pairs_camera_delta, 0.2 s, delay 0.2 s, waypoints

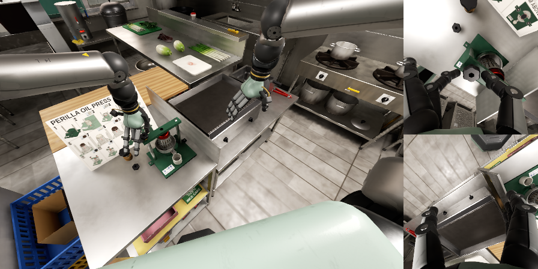R 184 -94 583, 0 63 78, -97 18 -15, 126, tips 0 -75 145, 23 74 147, 0 74 147, -23 74 147. L -254 3 640, -1 64 77, 24 -75 62, 39, tips 0 29 144, 23 -98 133, 0 -27 146, -23 -98 133. Base. Camera 726, 0 -63 -78

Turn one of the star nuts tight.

R: position x=+1 y=+0 z=+0 rotation rx=+0.1 ry=+0.0 rz=+0.0 | L: position x=+1 y=-1 z=+0 rotation rx=+0.3 ry=-34.3 rz=-41.4 thumb thumb_x=+0 thumb_y=+0 thumb_z=+0 index index_x=+0 index_y=-3 index_z=-3 middle middle_x=+0 middle_y=+0 middle_z=+0 ring ring_x=+0 ring_y=-4 ring_z=-3 | base forward=+0 left=+0 turn_left=+0.0
